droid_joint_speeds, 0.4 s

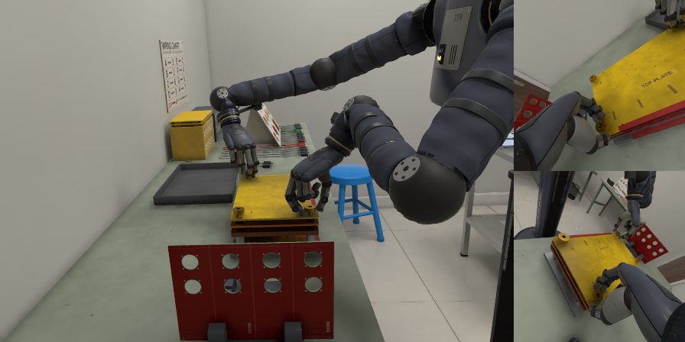R joints 63 31 -66 51 102 -92 -106, 566 -226 111, 0 0 -100, -50 87 0, 27, tips 15 26 124, 24 67 125, 6 68 125, -10 40 66, -22 39 59. L joints 40 26 -78 123 8 -104 88, 408 49 112, 0 0 -100, -99 -17 0, 27, tips 15 -25 124, 24 -68 125, 6 -67 126, -10 -40 66, -21 -40 59. Torso joints 765. Base. Camera 456 884 448, 7 -95 -29, -100 -6 -5

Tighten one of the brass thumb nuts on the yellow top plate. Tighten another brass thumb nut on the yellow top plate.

[0.00, 0.00, 0.00, 0.00, 0.00, 0.00, 0.00, 0.81, 0.000, 0.001, 0.000, -0.002, -0.008, 0.001, 0.000, -0.019, 0.000, 0.000, 0.000, 0.000, 0.000, 0.000, 0.000, 0.00, 0.00, 0.00, 0.00, 0.00, 0.00, 0.00, 0.79, 0.000, 0.000, 0.000, 0.000, 0.019, 0.000, 0.000, 0.007, 0.000, 0.000, 0.000, 0.000, 0.000, 0.000, 0.000, 0.000, 0.000, 0.000, 0.000]
